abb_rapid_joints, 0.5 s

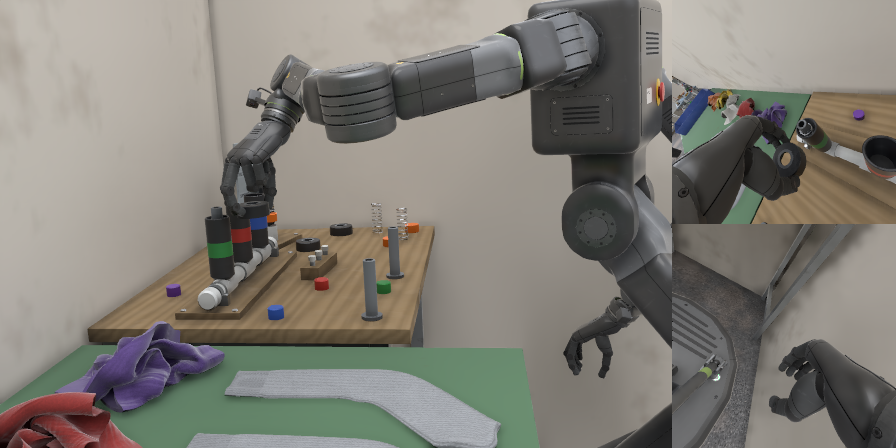R joints -41 14 -6 75 31 6 -17, 59 -280 477, 0 0 -100, 100 0 0, 40, tips 15 20 124, 21 74 126, 4 75 125, -12 75 122, -28 77 109. L joints 74 58 -71 105 48 -112 111, 466 382 971, 0 -1 -100, -28 -96 1, 47, tips 15 -15 124, 24 -78 126, 6 -78 125, -10 -42 56, -22 -42 51. Torso joints 309. Base. Camera -281 1353 1180, 51 -84 -20, -86 -51 -6
T_ROB_R: MoveAbsJ [-41.0,13.6,-5.6,74.8,31.1,6.1,-16.6], vmax, fine, tool0;
T_ROB_R: g_MoveTo 39.6;
T_ROB_R: Set_thumb [15.0,19.8,124.4];
T_ROB_R: Set_index [21.0,74.4,125.6];
T_ROB_R: Set_middle [4.1,74.5,125.3];
T_ROB_R: Set_ring [-12.4,74.9,121.8];
T_ROB_R: Set_little [-27.7,76.9,109.2];
T_ROB_L: MoveAbsJ [73.7,57.9,-71.1,105.3,47.9,-111.7,110.7], vmax, fine, tool0;
T_ROB_L: g_MoveTo 47.1;
T_ROB_L: Set_thumb [15.0,-15.5,124.2];
T_ROB_L: Set_index [23.7,-77.6,125.6];
T_ROB_L: Set_middle [5.8,-77.5,125.1];
T_ROB_L: Set_ring [-10.1,-42.0,56.4];
T_ROB_L: Set_little [-21.9,-41.9,51.1];
Set_torso [309.2];
Set_base [0.0,0.0,0.0];

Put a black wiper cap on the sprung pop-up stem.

T_ROB_R: MoveAbsJ [-41.2,13.6,-5.5,74.9,31.1,6.1,-16.7], vmax, fine, tool0;
T_ROB_R: g_MoveTo 39.7;
T_ROB_R: Set_thumb [15.1,19.5,124.4];
T_ROB_R: Set_index [21.0,74.5,125.6];
T_ROB_R: Set_ring [-12.5,74.7,121.7];
T_ROB_R: Set_little [-27.6,76.8,109.2];
T_ROB_L: MoveAbsJ [87.2,48.2,-82.3,81.9,54.5,-113.7,117.2], vmax, fine, tool0;
T_ROB_L: g_MoveTo 32.5;
T_ROB_L: Set_thumb [16.1,-33.9,121.2];
T_ROB_L: Set_index [22.7,-67.4,124.3];
T_ROB_L: Set_middle [5.8,-68.4,123.1];
T_ROB_L: Set_ring [-10.6,-41.5,56.9];
T_ROB_L: Set_little [-21.4,-41.5,51.3];
Set_base [-0.1,0.0,0.0];
